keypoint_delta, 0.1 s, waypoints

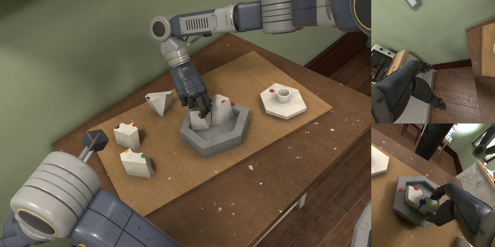R -54 666 692, 2 100 -1, 40 -2 -92, 36, tips 15 21 124, 24 70 125, 6 74 125, -10 42 56, -22 42 51. L -275 490 237, 0 100 0, 94 0 -33, 96, tips 15 12 123, 21 -106 124, 4 -106 125, -13 -107 122, -28 -104 102. Base. Camera 755, -10 72 69, 99 14 0

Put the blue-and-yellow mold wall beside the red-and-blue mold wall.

R500504500505499488494500514t501513498i499493499m500493498r500500500l500500500 L500500500501500501501500501 B500500500
